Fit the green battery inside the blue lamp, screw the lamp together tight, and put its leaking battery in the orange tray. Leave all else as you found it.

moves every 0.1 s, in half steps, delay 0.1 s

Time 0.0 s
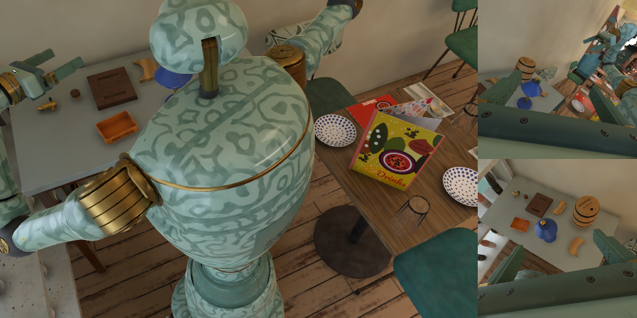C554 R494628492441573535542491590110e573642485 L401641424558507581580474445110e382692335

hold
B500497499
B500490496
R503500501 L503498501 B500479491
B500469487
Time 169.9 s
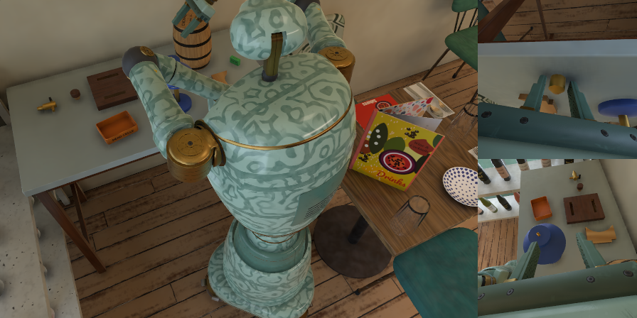C554 R451684514433567470453492588060e556672530 L488753488494586551401500487051e435662444

L500498500500500500518
hold
hold
L499496498
L501492497
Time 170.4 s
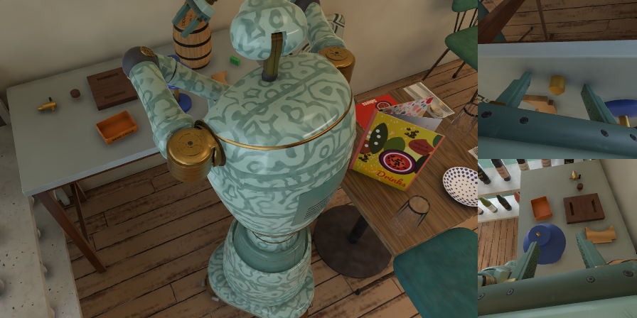C554 R451684514432567470453492588060e556672530 L488753488494586551401500487082e435662444

L501480491
L503464482
L499448477501496496500
L493432477501488489500
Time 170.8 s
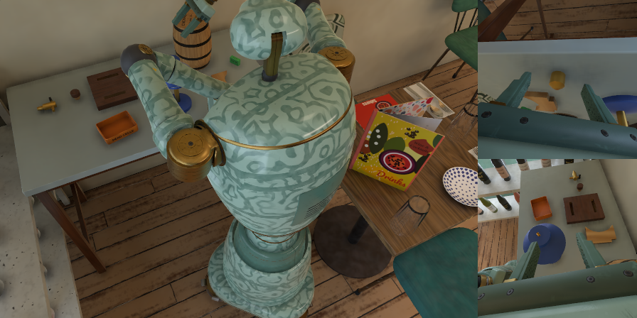C554 R451684514432567470453492588060e556672530 L488749486494586551401500487082e435659443

L478424484501476477500
L466420492500464462500
L455422498499454452500
L450424502498450448500
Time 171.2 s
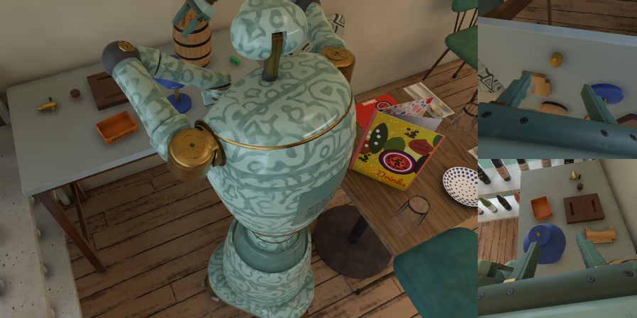C554 R452683514432567470453492588060e556672530 L484734483499586551405516472082e424652434

L449428506497448446500
L449432506495448445500
L447436507495448445500
L447442507493448446500
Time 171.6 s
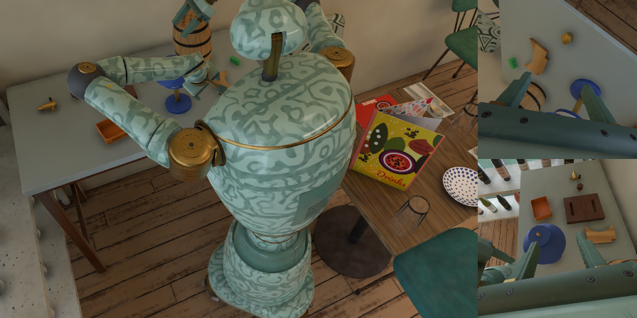C554 R451684514432567470453492588060e556672530 L474719483514585551435546440082e408655416

L449446506490450444500
L449450506488450445500
L449454506488452445500
L449458506488452445500
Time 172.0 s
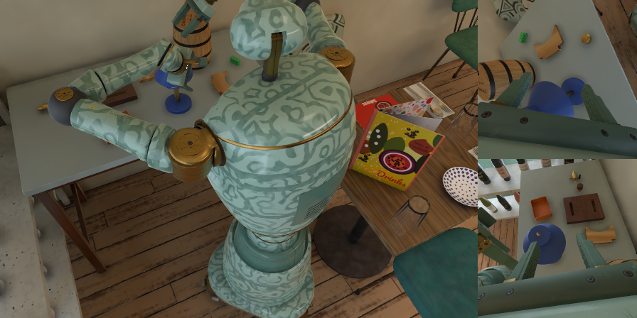C554 R451684514432567470453492588060e556672530 L463708485527580553483558420082e400661402

L449462506486452444500
L449466506484454444500
L449470506482456445500
L449474506481456443500
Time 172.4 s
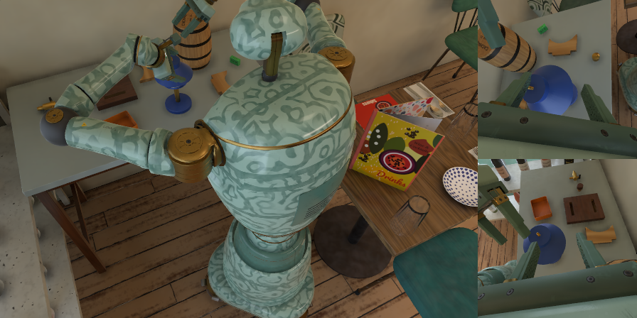C554 R451684514432567470453492588060e556672530 L452699486539573556534546418082e397667392

L451478505482458445500
L453482505483462447500
L461486504486470456500
L474492504490478470500
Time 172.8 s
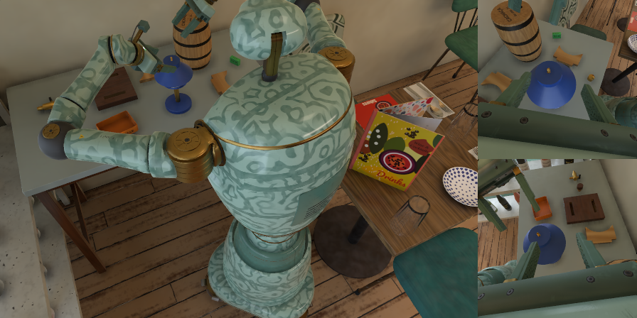C554 R451684514432567470453492588060e556672530 L442695488549563560570514430082e395673386

L486496502494488483500
hold
hold
hold
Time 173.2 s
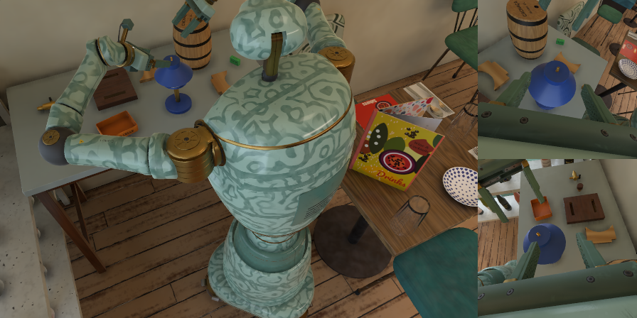C554 R451684514432567470453492588060e556672530 L438694488552559562578498437082e395675384

L509510508
L516522518e502500518
L529536530e505506534
L537542541
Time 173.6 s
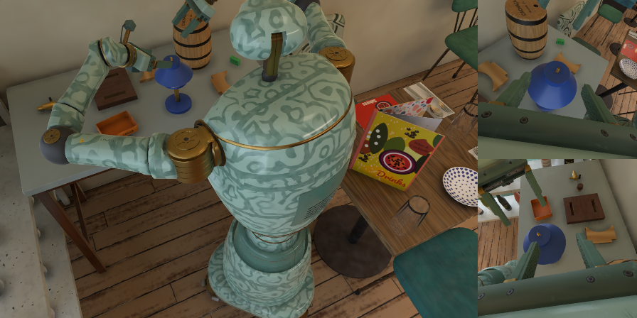C554 R451684514433567470453492588060e556672530 L439696490552559562578499437082e396675386

L534540539
L525532532501500502500
L517520520
L510510511
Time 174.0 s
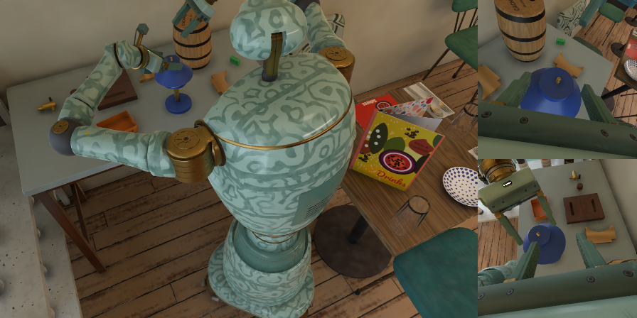C554 R451684514433567470453492588060e556672530 L446704498552559562577499437082e397678394

hold
L502500499
hold
hold
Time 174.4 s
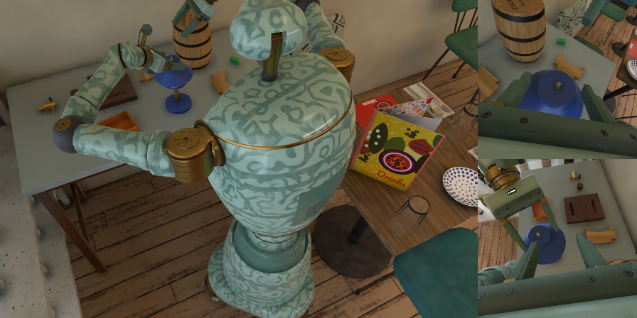C554 R451684514433567470453492588060e556672530 L447706500551559562577500437082e398679396

L500498500500500500460
L500498500500500500460
L502498499500500500460
L501498497500500500490
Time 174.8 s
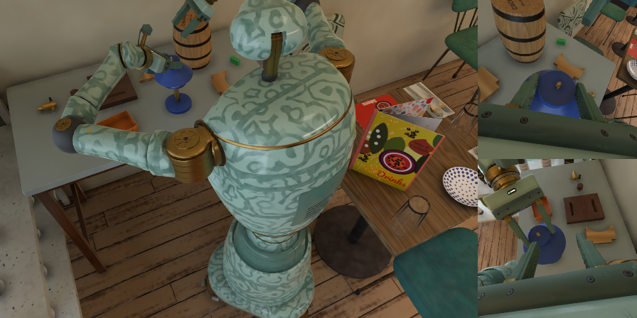C554 R451684514432567470453492588060e556672530 L447706500551559562577499437055e398679396

L501498497500500500490
L500494500500500500490
L500488500
L502476499
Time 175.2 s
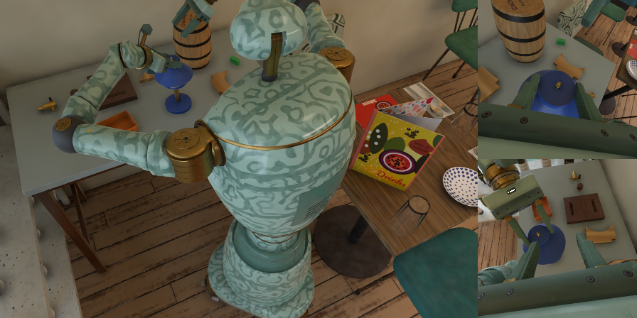C554 R451684514433567470453492588060e556672530 L447705500551559562577499437055e398679396

L501460497
L501438497
R501500497 L497422499500498500500
R504504492499504498500 L484420497500494500500
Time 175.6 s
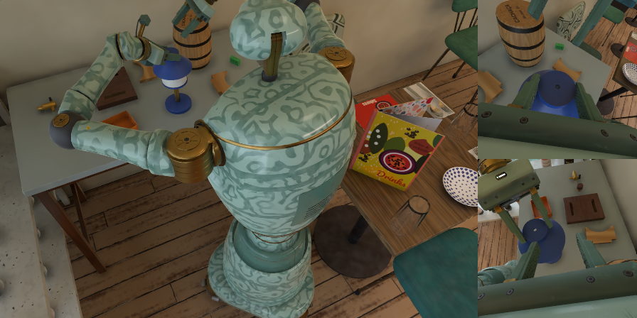C554 R451684514432567470453492588060e556672530 L447696499551559562578499437055e398675397

R508512485497508499500 L466426492500488500500
R512526471497516497500 L440450484500478500500
R514538460494522494500 L418472481500470500500
R516548453493526492500 L404494477500464500500
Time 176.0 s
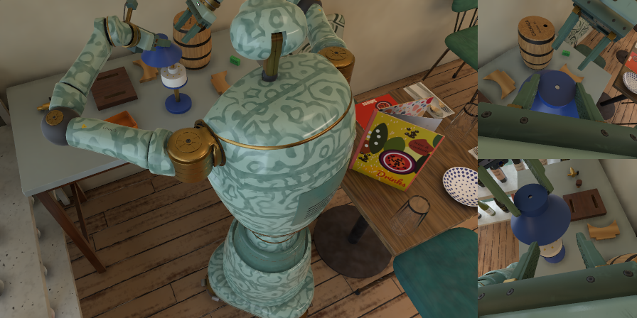C554 R453686511432568473458494591060e558674530 L440684498545559566583499444055e397668393

R517550455494524494500 L399510474501464502500
R515542463496520495500 L396526473501464502500
R511528475497512497500 L399536474500462500500
R504514488497506499500 L399546474500462500500
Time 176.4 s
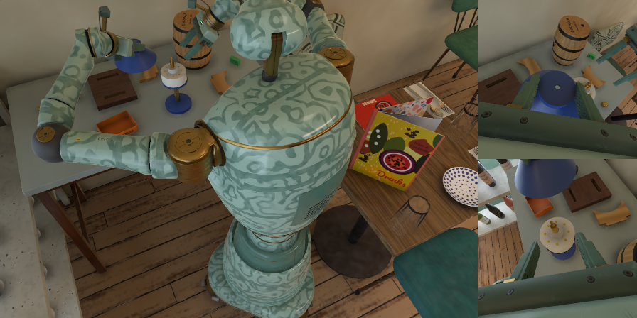C554 R456697502431570482475500597060e561677530 L416686493524559577595500470055e395668381

L401552476500464500500
L403558475501466502500e501514460
L407564474501466502500
L410568475500466500500
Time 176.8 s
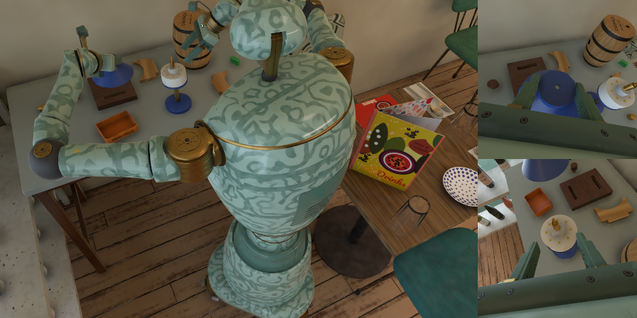C554 R456698501431570483477501597060e561678530 L396698488504559581600500495055e395672372

L412574474500468500500
L412576474500468500500
L414576476500468500500
L416576475500470500500
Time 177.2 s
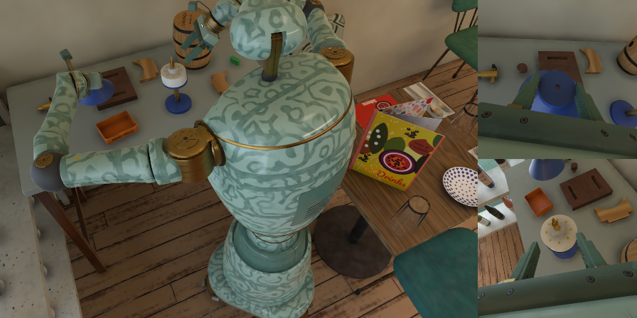C554 R456698501431570483476501597060e561678530 L379711483488559580599500516055e395677367

L419576476499470503500
L425572476499472503500
L432566480500474500500
L451550485500480500500
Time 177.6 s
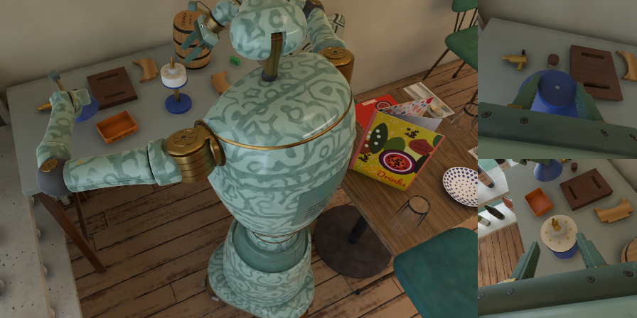C554 R456698501431570483476501597060e561678530 L361729478469560574593501538055e396683368

L470530491500488500500
L486512496
L496502499500498500500
hold
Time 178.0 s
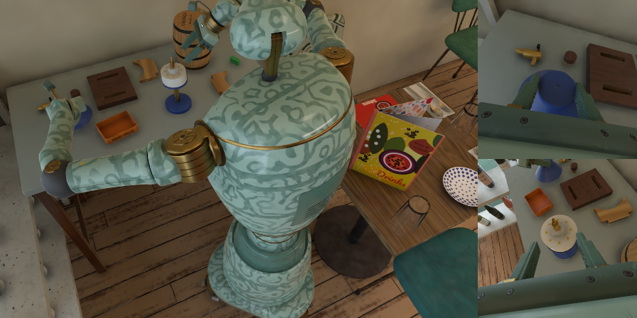C554 R456698501431570483476501597060e561678530 L355735476464560572589500545055e397687369

hold
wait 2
R492510496 L502506499e500498500
R481520494501500497500 L502516499501500502500e501502502
R465536488 L502526499
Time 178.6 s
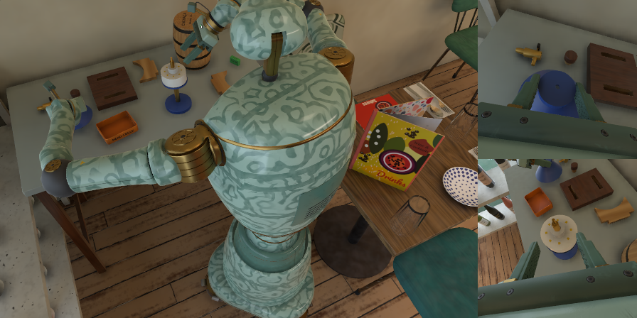C554 R455700500431570483476501597060e560679530 L355736476463560572589501545055e397687369

R454544488 L504532499
R456544487 L502528499
R465536490500500500500 L502520499
R479522492 L502510499
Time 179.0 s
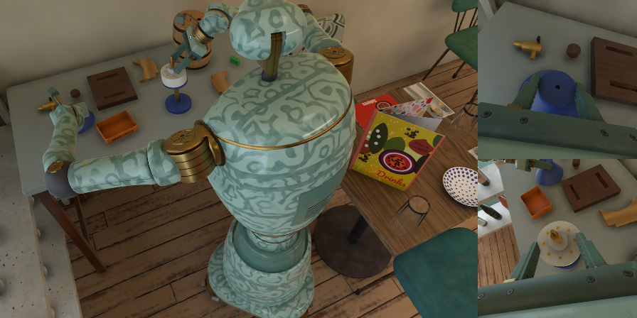C554 R446708498432571483476501597060e552682528 L355742476463559572589501545055e397689370

R490512495 L502506499
hold
hold
R500500500 L502504499501502502500
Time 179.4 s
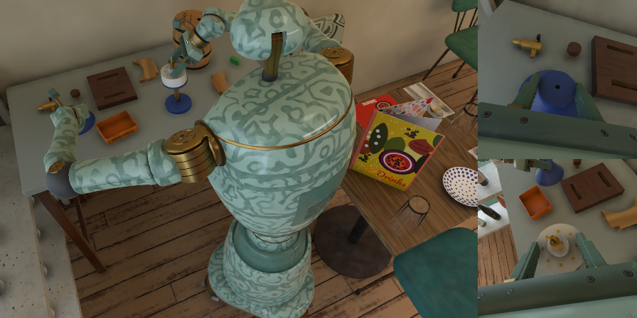C554 R444711498432571483476501597060e549684527 L355743476463559572589500545055e397690371

hold
hold
R499498498500500500460 L499504498498500501527
R499498498500500500460
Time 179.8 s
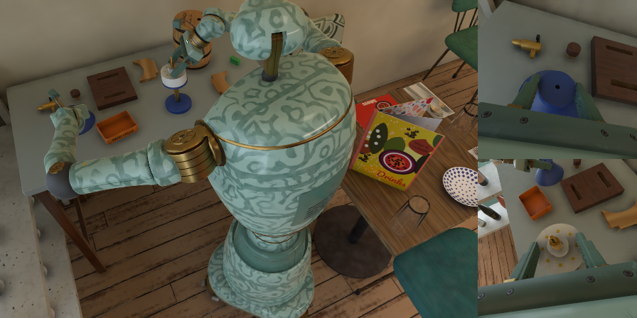C554 R444711498432571483476501597055e549684527 L355743476464558573589500545055e397690370

R500498500500500500461 L500502500
hold
L502496499
R502496499 L503494497
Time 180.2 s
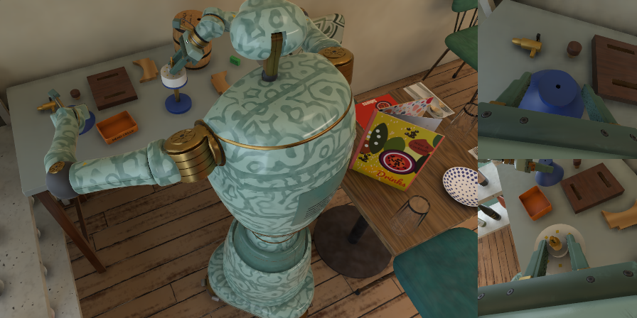C554 R444711498432571483476501597031e549684527 L355744476463559572589501545082e397690371

R500490500 L504488492
R500478500 L509476482
R501468497 L518466473
R501456497 L536456469
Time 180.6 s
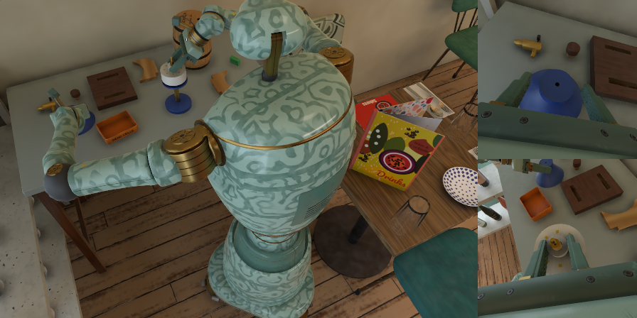C554 R444708498432571483476501597031e549683528 L356740474463559572589501545082e397689368

R502446499 L555452474497500499500
R501432502 L574452488495500497500
R503422501 L592456504493502498500
R511420507 L604460514492502496500e495484510
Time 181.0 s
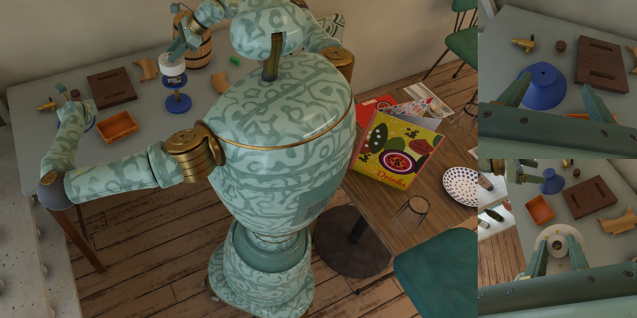C554 R444696498432571483476501597031e548677528 L369731470464561571589501545082e398685360

R524428515 L607462518494500496500e493484523
R545450529500502500500 L607462519492500496500
R566478539 L610464521492502496500
R578506546 L610464521492502494500
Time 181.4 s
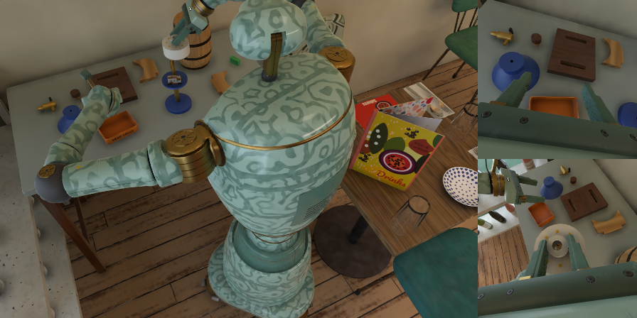C554 R450683502432571483477501597031e551669529 L390723473465565568590501544082e397683364

R581528547 L608466521492502496500
R576546545 L606466522492500496500
R573558543499502498500 L607468524492500496500
R573566541 L606468526492502496500e503472594
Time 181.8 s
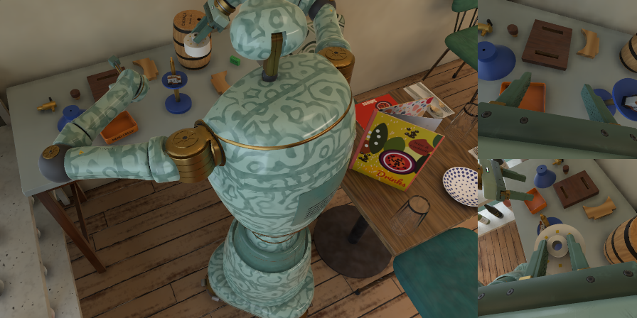C554 R466690511432571484477501597031e569674531 L412716477467569565590501544082e395681376

R570572540 L606470528492502496500e509464598
R567574537 L606470526492500496500e516452600
R564576536500502500500 L606472522494500496500e529432602
R564578536 L604474514494502496500e536416591
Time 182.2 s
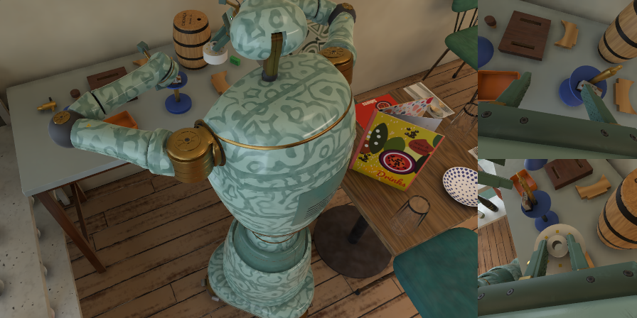C554 R481705520432572484478501598031e587680528 L434710483470573561590501543082e398674397

R562578536 L595476507494502496500e539412574
R563578538 L570482500494500496500e536430553
R564576536499502498500 L544490498
R559570533 L520496498497502499500
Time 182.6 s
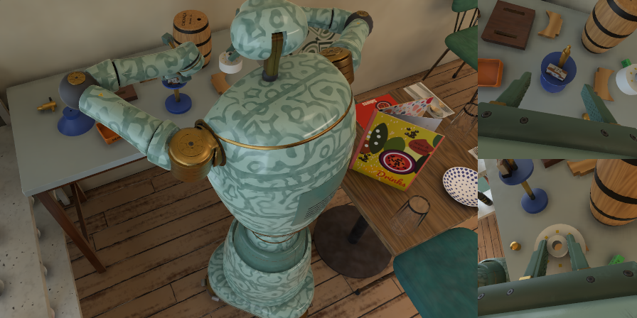C554 R494722528432571485479501598031e601683522 L451705484471576559590501544082e405657413

R554560531500502500500
R542544524
R528528516
R513512508
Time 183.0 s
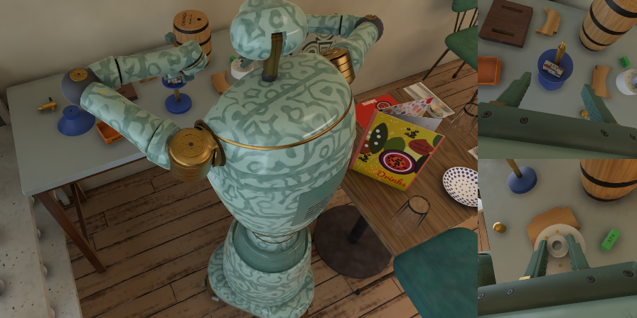C554 R504733534431571486480501598031e608684517 L453705484472576558590501543082e407656414

hold
hold
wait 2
R499508498
R499516496
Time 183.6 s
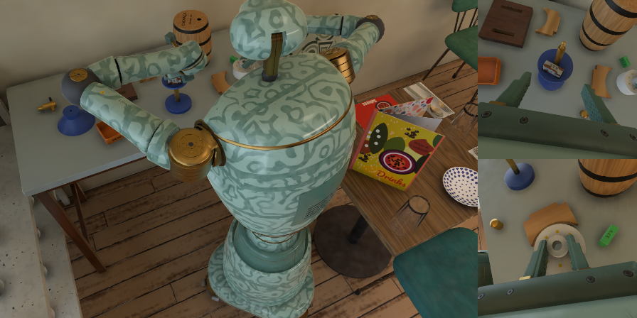C554 R505734535432572486480501598031e609684517 L453705484472576558590501543082e407656414

R499528496
R499532498
R502528499
R502522499
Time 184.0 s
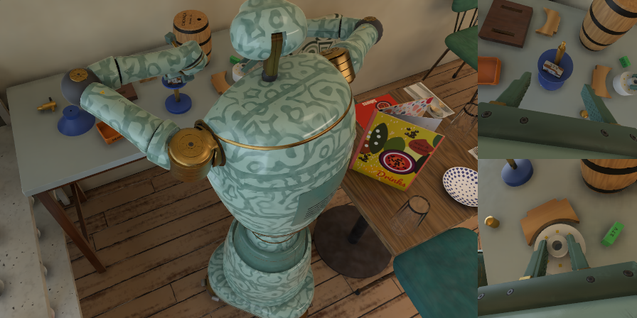C554 R505739534432571486480501598031e608686517 L453705484472576558590501543082e407656414

R499512498
R499508498
hold
R502504499498500501500
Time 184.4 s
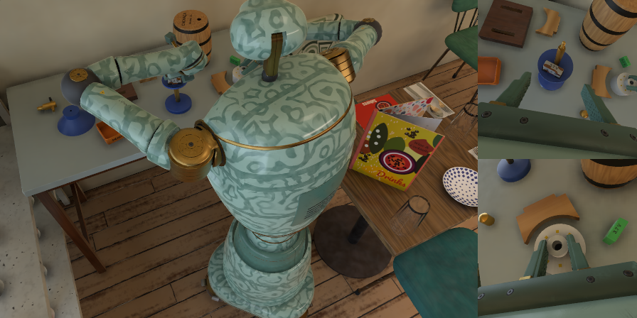C554 R505742534431571486481500598031e608687517 L453705484472576558590501543082e407656414

hold
hold
R499506498500500500529
hold
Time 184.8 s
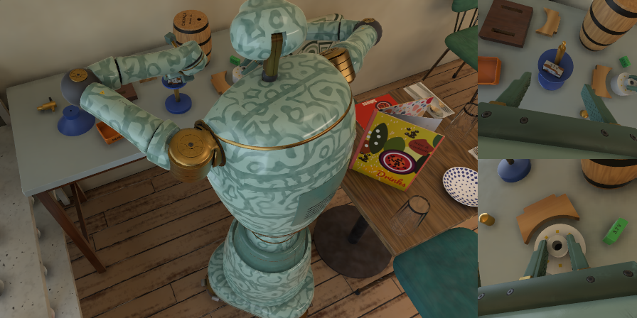C554 R505742534431571486480501598031e608687517 L453705484472576558590501543082e407656414

hold
L500498500
R502502499
R504500499
R506494500
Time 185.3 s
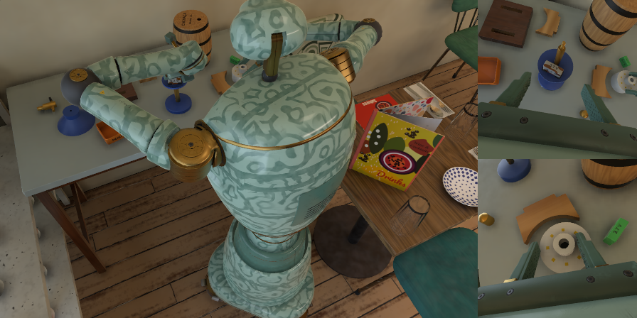C554 R505743534431571486480500598060e608687517 L453705484472576558591501543082e407656414

R513480502
R518466505498500501500
R516458505499500503500
R502458506498500507500
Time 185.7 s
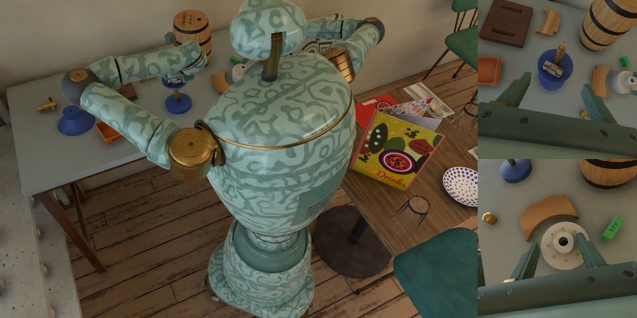C554 R507739535431571486481501598060e610685516 L453705484472576558590501543082e407656414

R469464502499502515500
R437474493497504522500
R412482483497506528500
R403486473494506532500
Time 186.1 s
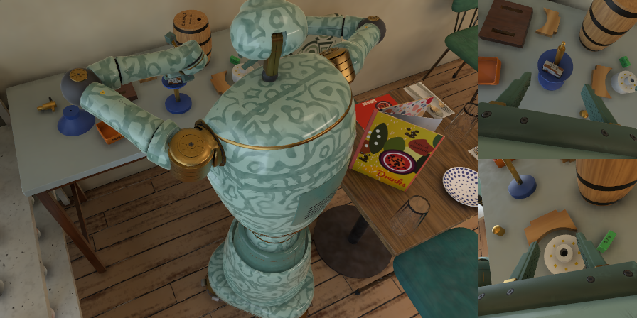C554 R502732535424564486482500598060e609685517 L453705484472576558590501543082e407656414

R405490462494506533500e456542512
R410490452495506535500e458542507
R422496437497506535500
R431504426497506535500
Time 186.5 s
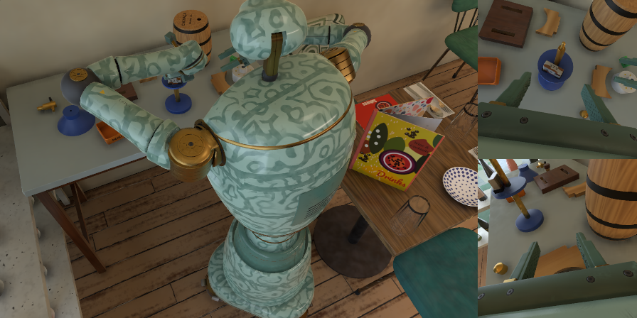C554 R482730528411544487486500599060e600694519 L452705484472576558590501543082e407655414

R446514419496506533500
R455520414495504531500e475582470
R467524414495504529500e486608444
R477528423495504525500
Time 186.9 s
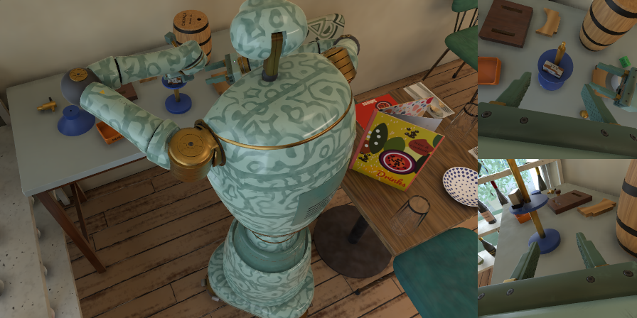C554 R470732512403522489489500599060e594706517 L452705484472576558590501543082e407656414

R487524441497504518500
R492516463499502511500
R498508480
R500504494499500503500
